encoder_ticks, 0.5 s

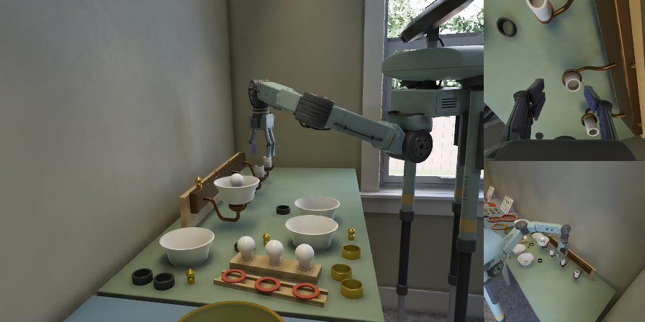R joints -8 111 81 90 69 98 56, 620 -343 180, 0 -1 -100, 62 -79 1, 70. Torso joints 610. Base. Camera 1040 1029 454, -23 -95 -21, -97 25 -5
1960,3308,2969,3077,2833,3160,2683,70,610,0,0,2048

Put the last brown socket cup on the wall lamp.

1780,3297,2921,3119,2834,3198,2826,70,610,0,0,2048
